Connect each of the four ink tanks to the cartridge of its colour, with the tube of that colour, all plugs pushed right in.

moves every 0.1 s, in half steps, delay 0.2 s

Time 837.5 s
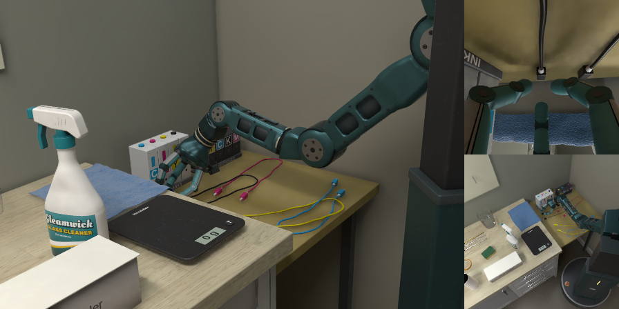C521 R455643557444567452531463412027t500479653i519511652m481511652e547603531

R500514500t500506498i493496497m508496497
Rt500499501i501500501m499500501
R500504500500500500500t500496502
Rt500494503i505503503m495503502
Rt500493503
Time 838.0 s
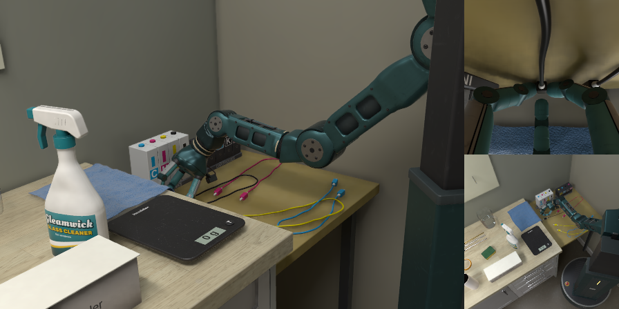C521 R454647557444567452531463412016t500484651i515508651m486508651e547603531

hold
R500504500t500493502i503502501
R500504500t500499502i499499501m502499500
Rt500503501i496498500m504498500
hold
Rt500505500i495497500m504497500
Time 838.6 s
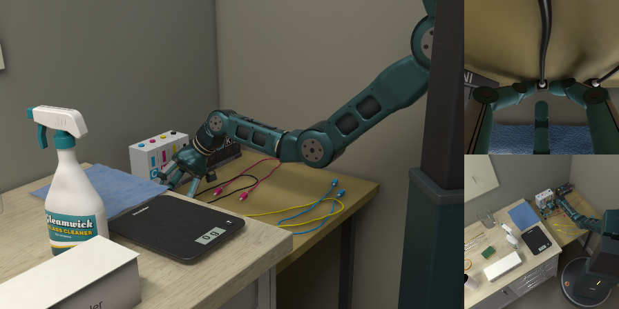C521 R454646557443567452531463412021t500482652i517510653m483510652e547603531

Rt500501500i499500500m504497500
R501502498i498499499m501499500
Rt500504497i494496496m504497497
Rt500508496i489494494m508495495
Rt500510495i487492492m510494493
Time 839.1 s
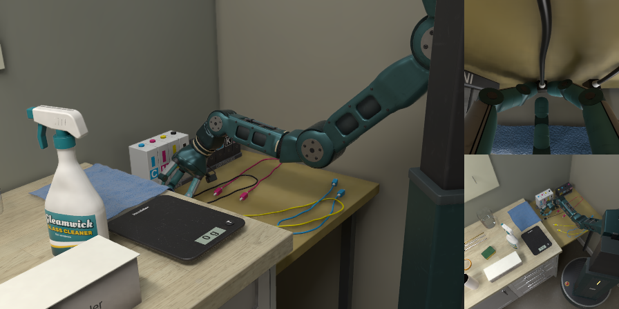C521 R454647557443567452531463412012t500486652i514508653m488507652e547603531

R500494500t500506498i491495496m504498498
R502486501t500503499i495497498m497502502
R504476508500504500500
R510470517498512499500
R522472531496522495500
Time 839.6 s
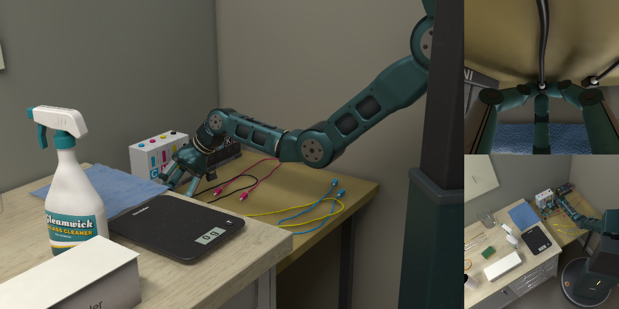C521 R455644557443567453530463412008t500486652i513508653m493504649e547604531

R533476547496530492500
R544482562496540492500
R551488572496548492500t500504498i494496497m501500499
R555492578496550492500
R558494580498550493500t500505498i493496496m501499499
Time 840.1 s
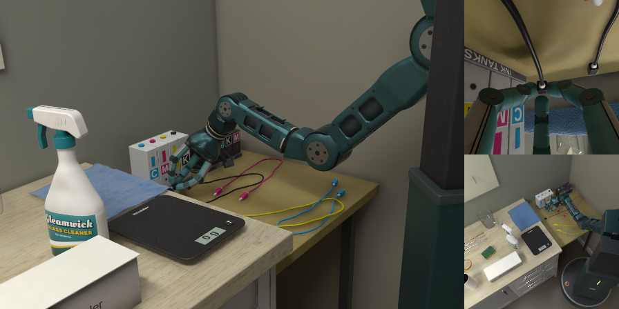C521 R464638572435569470498459409009t500486652i513508653m492505650e552606533

R561494580500550497500t500506497i492495495m502499499
R562496578501552498500t500507497i491494495m503498499
R565498578504552498500t500506497i492495496m501499499
R567496577506550499500t500505498i494496497m499500500
R570498577506550502500t500504499i495497498m497502502
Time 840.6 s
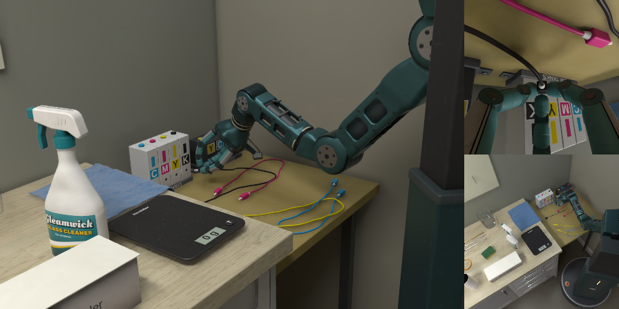C521 R479637592430571499459459419007t500486652i513507652m494503649e557609534

R570500574506550502500
R563498566508546503500t500504498m498501501
R552500558508538503500
R540504547506530502500
R529506539504524501500
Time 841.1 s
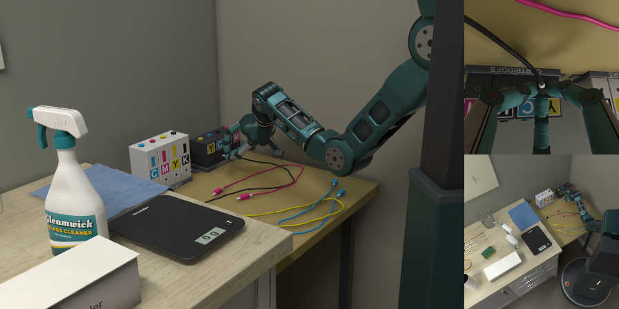C521 R498637614437568537426461444009t500486652i513508653m492505650e563611536

R517508527504516501500
R506508519503510500500
R499508512
R497504508
R498504503
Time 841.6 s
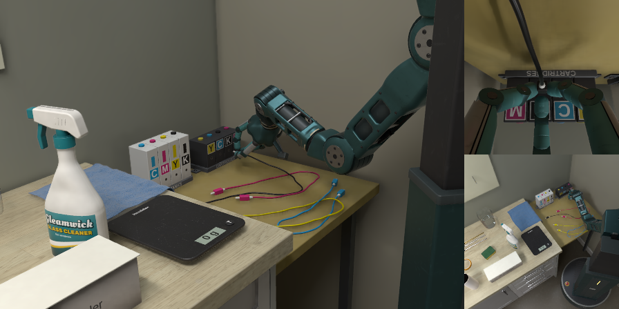C521 R503638622442567547420463454009t500486652i513508653m491505650e563610537

hold
R501500498502500501500
hold
hold
R491496508497502498500
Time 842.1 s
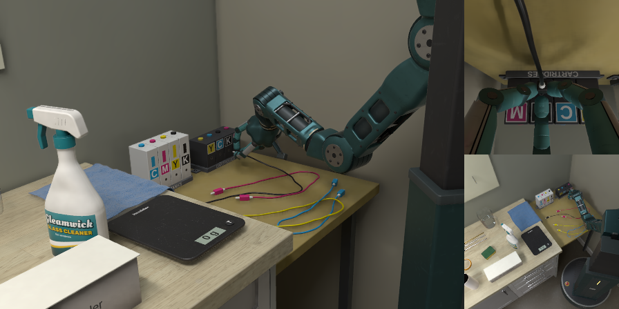C521 R502639622442566547420463454009t500486652i513508653m491505650e562610537

R485494514495504496500
R486496512
R491500506
R495500504
R495500504
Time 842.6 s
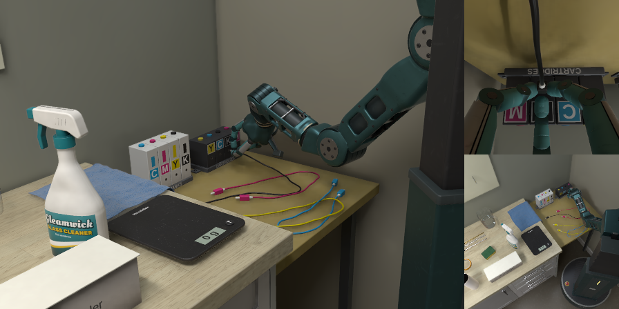C521 R500639625444568547418463456009t500486652i513508653m491505650e560607540

R495500504
R495500504
R498500503
hold
hold
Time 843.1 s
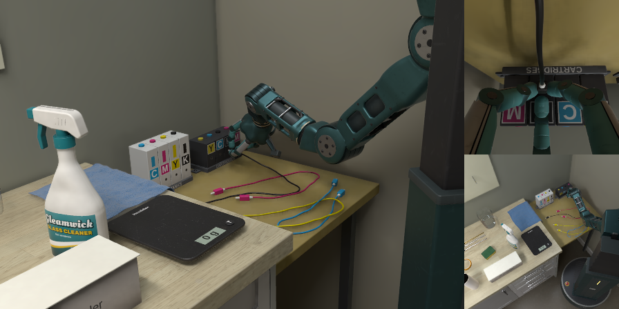C521 R498639625444568547418463456009t500486652i513508653m491505650e558605541

R499500502505500504500t500507497i490494495m504498498
R499502502508500509500t500511494i485491491m510495494
R496504502509500512500t500514493i482489489m512493493
R495504504509500512500t500516491i479488486m512493491
R494502505509500512500t500519489i476486483m512493491
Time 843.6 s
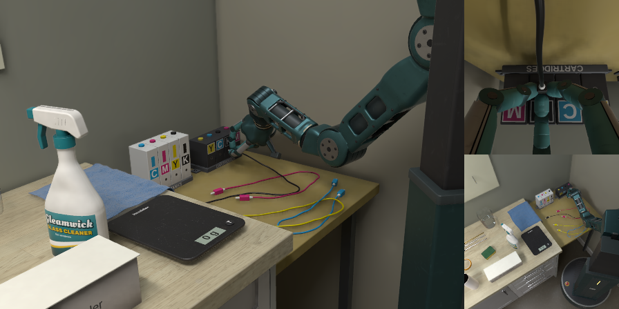C521 R498639626440563550420461454004t500487652i512507652m497502646e560608539

R492504507507500510500t500521487i473484480m514492489
R488504509t500523485i471483477m516491487
R488504509502500501500t500526483i468481473m518490484
R487504510i468481474m518490485
R484506511
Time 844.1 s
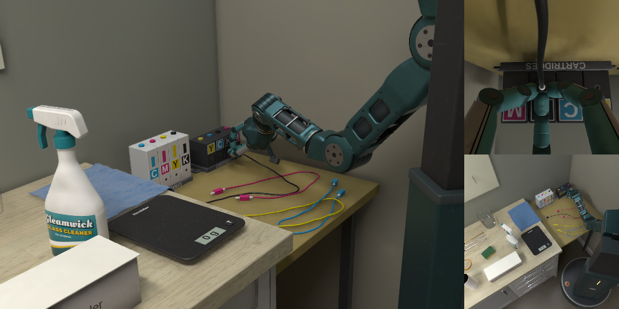C521 R498639626437557553423458452002t500488651i512507651m499501645e562610538

R483506513
R482506514
hold
Rt500525484m518489484
hold
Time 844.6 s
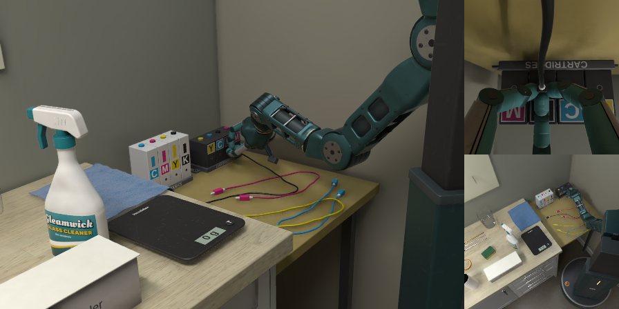C521 R497639627437557553423458452002t500488651i512507651m499501645e561608539

hold
R494502505t500513493i482490489m510494493
R497500500500500500500t500501500i499500500m501500500
R500498500t500499500i501500500m499500500
R501500498t500499500i501501500m498501500
R502500497t500498499i501501499m497502500
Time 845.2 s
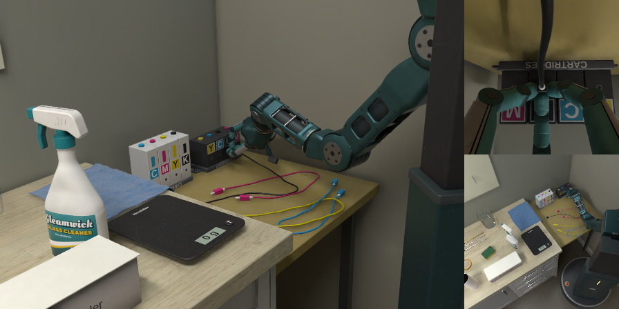C521 R497639627437557553423458452003t500486652i513508652m499501645e561609538

R506500495t500502499i498499499m499500500
R513496490t500498499i502501499m497502500
R516490485i502501500
R517476473497494498500t500493500i505503500m491505504
R515466459494484498500t500495501i504502501m489506506
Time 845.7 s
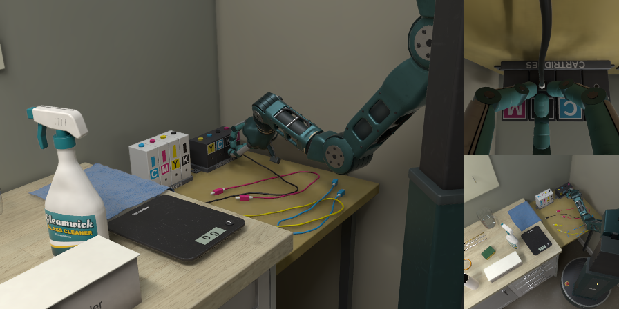C521 R499637625437557553423458452009t500483651i515509651m496503645e563611536

R508478436491470496500m489506506
R495496416489458492500m492505504
R477508403489450492500t500499501m495503502
R462514400490444493500m497502501
R453514403492442494500
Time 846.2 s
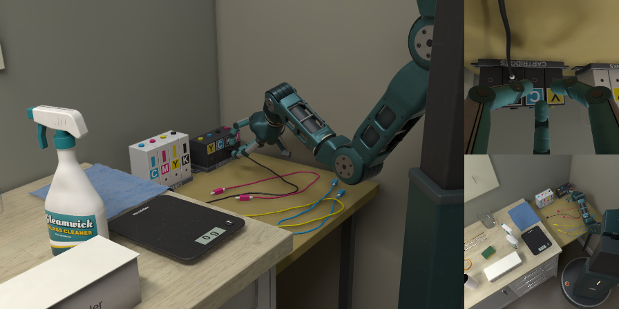C521 R499634606428564528437458434026t500478652i519511652m483510652e568616531

R450510406494442495500
R448502409497442498500
R448498412498442499500
R450492416502442501500
R455490420503444502500
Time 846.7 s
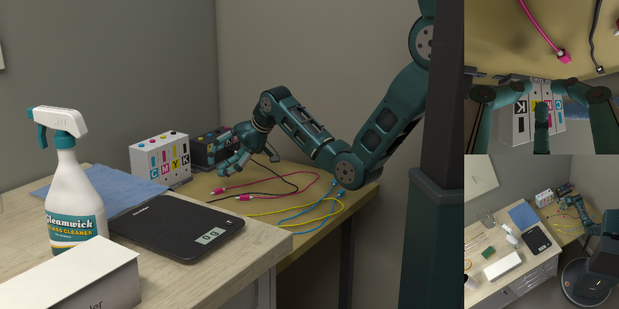C521 R485636579428567485478457413027t500478653i519511652m481511652e565616529

R464490431505450504500
R473492443505456504500
R482496454505466504500
R488502466503474502500
R491508476503482502500
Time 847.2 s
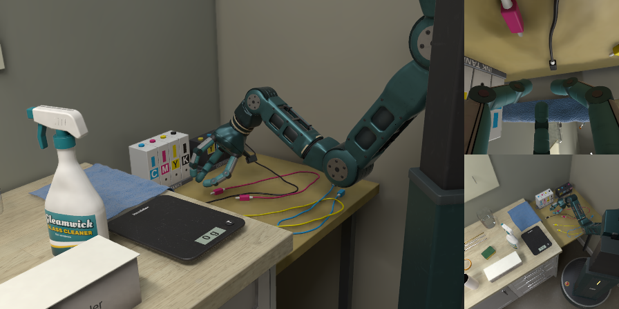C521 R477634561438567459517460410027t500478653i519511652m481511652e561614528

R492512484502488504500
R496512492500494503500
R498508496500496500500
hold
hold
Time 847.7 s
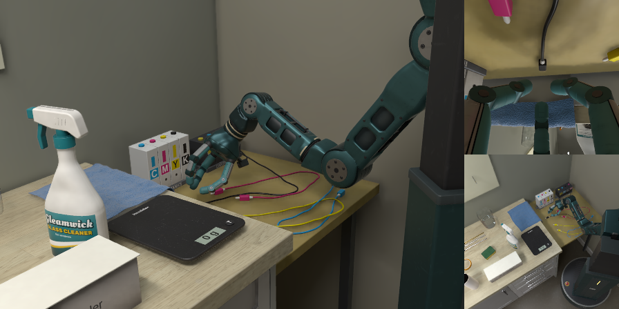C521 R475636556443567452529462412027t500478653i519511652m481511652e560614527

hold
R490508493
R480516483
R475530477500498500500
R475538479t500502499i499499500m501500500
R485536487t500504499i496498499m504498499
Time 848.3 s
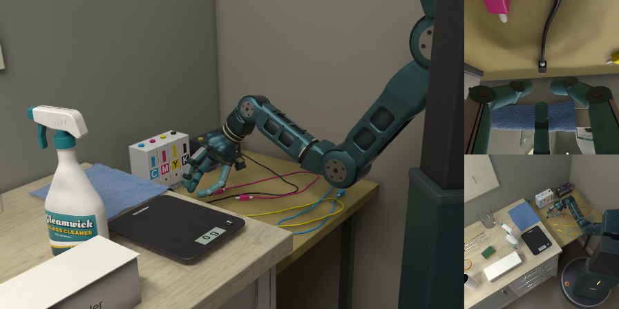C521 R472639553443567452530463412027t500478653i519511652m481511652e559614526

R495528494t500502500i499499500m501500500
R498520499t500503499i497498499m503498499
R500512500t500501501i499500501m501500501
R500506500t500504501i497498501m503498501
Rt500503501
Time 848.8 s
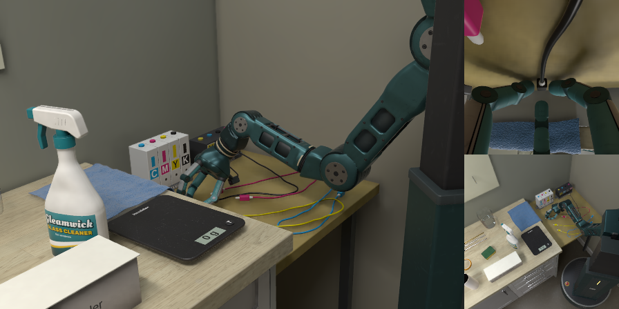C521 R469646551443567452530463412021t500482652i516509652m484509652e559615525

Rt500504500i496498500m504498500
Rt500501500i499499500
Rt500503498i495497497m505497497
Rt500507497i490494495m508495495
Rt500509496i487493493m510494494
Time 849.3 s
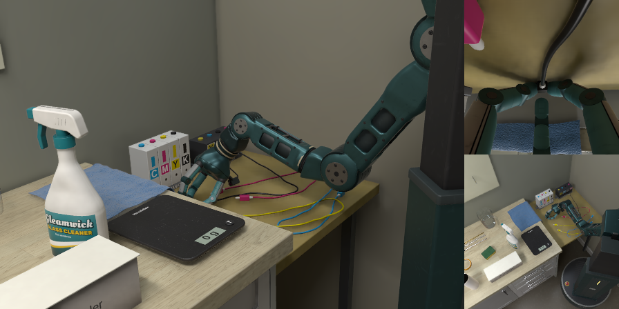C521 R469647551443567452530463412013t500486652i514508653m487507653e559615524

Rt500505498i492495496m504498498
R500496500t500504498i494496496m499500500
R500488500t500503498i495497497m496502502
R500478500498506499500t500503499i496497498m496502502
R499472502496514495500
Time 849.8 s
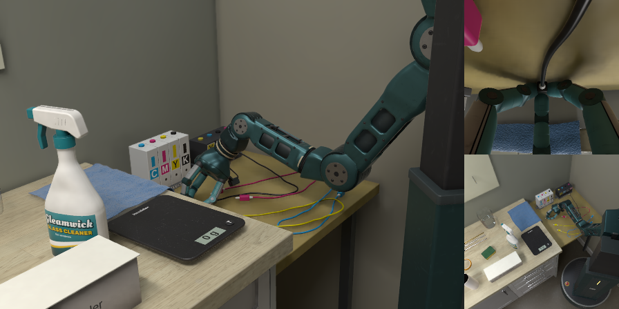C521 R469647551443567452530463412006t500486652i513507652m495503648e559615524

R501474506494522491500
R500478513493530490500
R500484520492538487500
R501488528492544487500t500504498i494497497
R504492535496548489500m501500500
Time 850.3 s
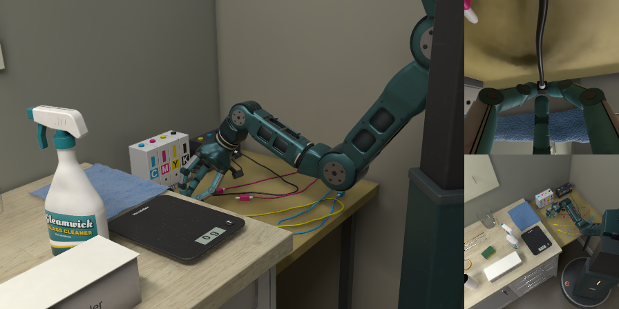C521 R469640553439569460510457410009t500486652i513508652m492505650e557614524

R504498538497550490500i493496496m502499499
R505498541500550493500t500505497i492495496m503498498
R507498545504552495500t500506497i491495495m504498498
R509498549505552496500i493496496m501499499
R509498549507550498500t500504498i494496497m499501501
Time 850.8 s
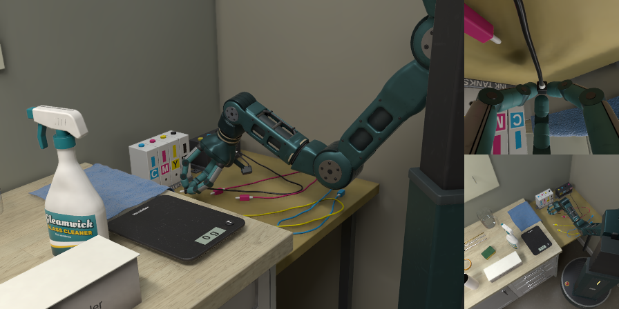C521 R470639564433573488466455417007t500486652i513507652m494504648e554612523

R509496552509550502500t500503499i495497498m497502502
R509494552512548504500i496497498
R508496546512542504500
R506498539512536504500
R503500532512530504500
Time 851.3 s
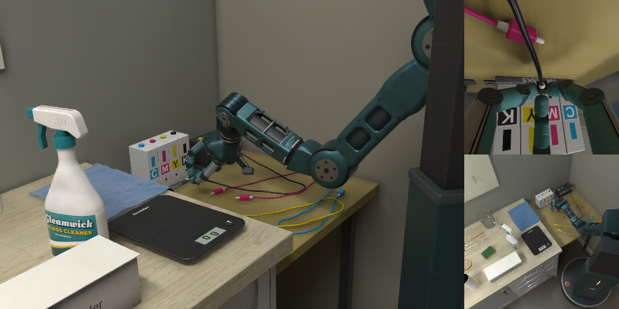C521 R472638578435573522434460436009t500486652i513508652m493504649e552611523

R498500526509522504500
R496502519506516502500
R496504512504510501500
R497504508503506502500
R498502506502504501500
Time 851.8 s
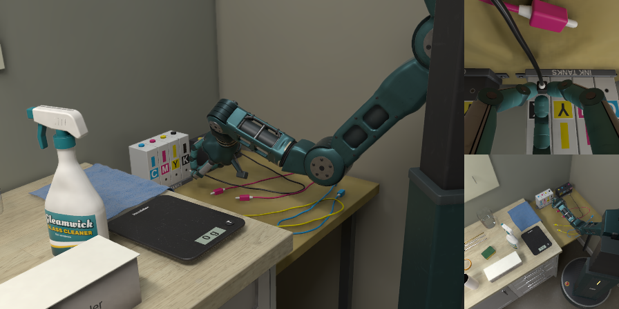C521 R473638587441567545421463452009t500486652i513508652m492505650e549609522

hold
hold
hold
R496500502498504499500
R493498502497506498500
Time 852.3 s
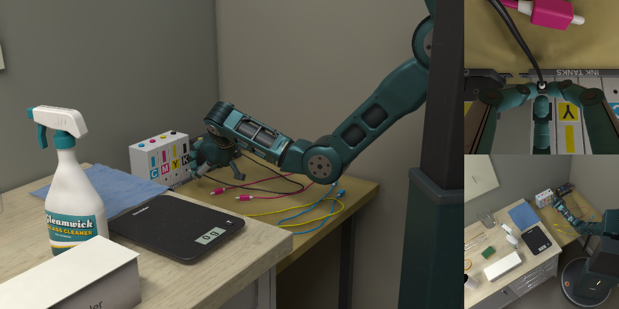C521 R472639588442567547420463453009t500486652i513508652m492505650e548609522

R492498504
R492500504
R494500505
R496500505
R496500505
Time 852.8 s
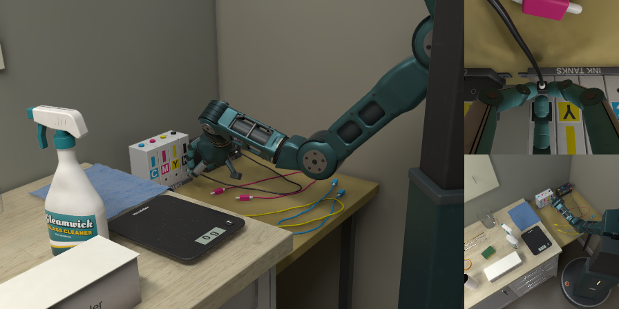C521 R470638589444568547418463456009t500486652i513508652m492505650e545606524

R495500504
R496500502
hold
Rt500504498i496497498
Ri496497498
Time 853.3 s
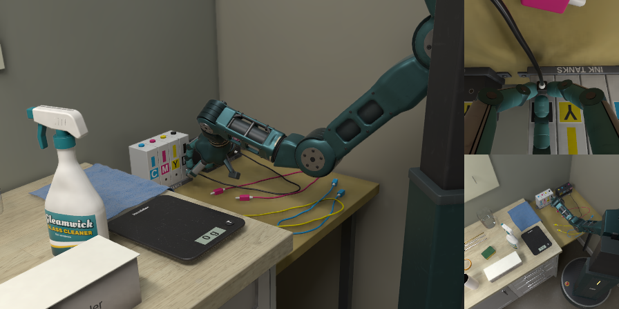C521 R470639590444568547418463456009t500486652i513508652m492505650e545605524

Rt500505498i495496498m501500500
R498500503i494495497m502499499
R496500505502500501500t500506497i492495496m503498498
R495500504507500508500t500507496i491494495m504498497
R496502502510500513500t500508496i490493494m504498497
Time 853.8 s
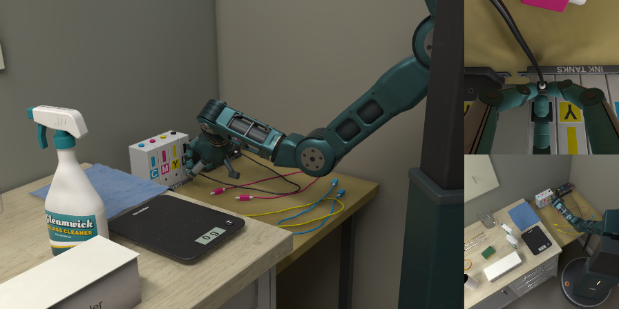C521 R470638590444568548418463456007t500487652i513508652m493504649e545605524

R499504502513500517500t500508496i490493494m503498498
R498502503514500518500i490493494
Ri490493495
R496500502i490493495
R495500504502500501500
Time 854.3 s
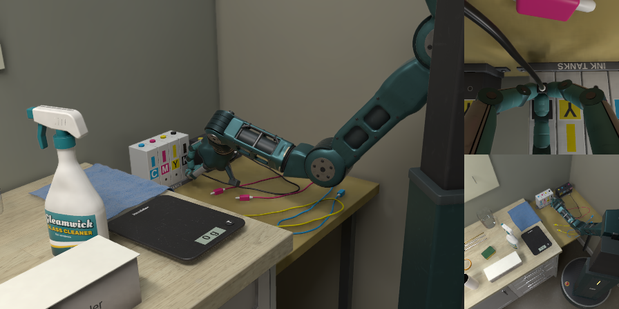C521 R469639590437556553423458452004t500487651i513507651m497502646e550611521

hold
hold
Rt500511495i486491493m504498498
R494502505t500519489i476485484m513492490
R492502507t500525484i469481475m520489482
R491502508
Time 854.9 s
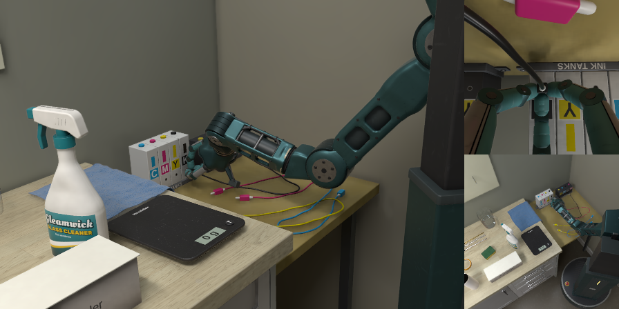C521 R469639590437556554423458452004t500487651i513507652m498501646e550611521

R491504508i470482475
R490506510i470482475m518489484
R487506510i470482476
R486508512
R485508514
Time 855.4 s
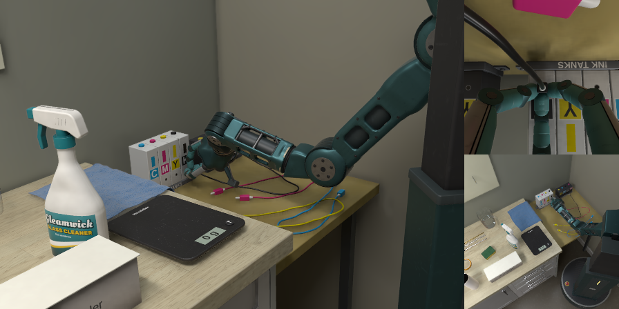C521 R469638591436555554423458452002t500488651i512507651m499501645e549610521

R484508515i469482475
R481510516
R483508513
hold
hold
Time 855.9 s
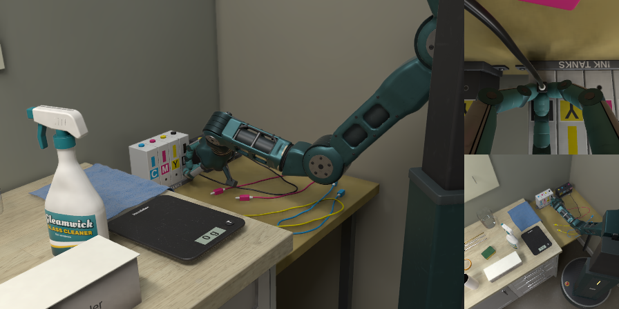C521 R468639591437556554423458452001t500488651i512507651m499501645e548609522

R491504506t500513493i483490489m510494493
R497500500t500500501i499500500m501500500
R500500500t500499500i501500500m499500500
R501500498t500499500i501501500m498501500
R504500495t500499499i501501500
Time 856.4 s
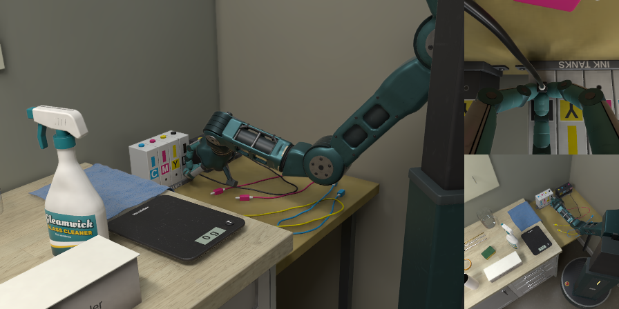C521 R468639591436556554423458452003t500486652i513508652m499501645e549610522

R506500495t500502499i498499499m500500499
R512498491t500499499i501501499m498501500
R518490486t500499499
R526476482500498500500t500494500i504503500m491505504
R537466477498494499500t500494501m488507506
